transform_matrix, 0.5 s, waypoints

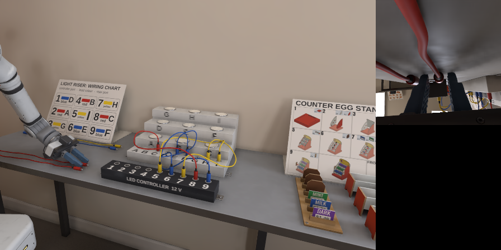R 218 427 15, 81 -25 -53, 30 95 1, 25. Base. Camera 584 -418 427, 4 96 -29, 100 -3 3
matrix: -0.503 0.297 0.812 0.218 0.163 0.955 -0.249 0.427 -0.849 0.007 -0.529 0.015; gripper: 0.025
base: 0.000 0.000 0.000

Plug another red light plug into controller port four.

matrix: -0.503 0.298 0.811 0.219 0.163 0.955 -0.249 0.427 -0.849 0.007 -0.529 0.014; gripper: 0.000
